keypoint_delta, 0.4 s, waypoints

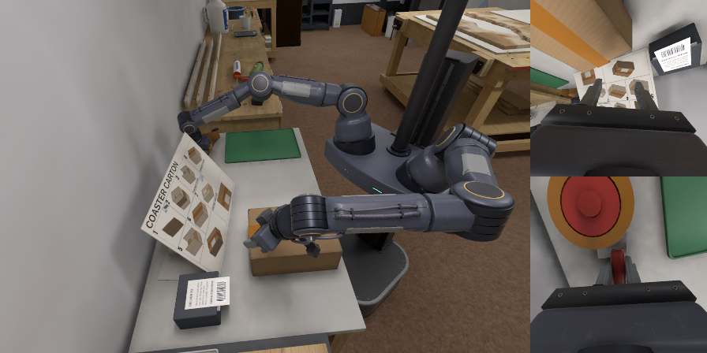R -309 734 942, 2 96 27, 100 -1 -5, 22. L -38 572 400, -50 79 37, -59 0 -81, 59. Base. Camera 1591, -2 68 74, 100 3 0

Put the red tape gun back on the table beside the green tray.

R500509499477499503523500501 L500500501501500498500500498 B500500500
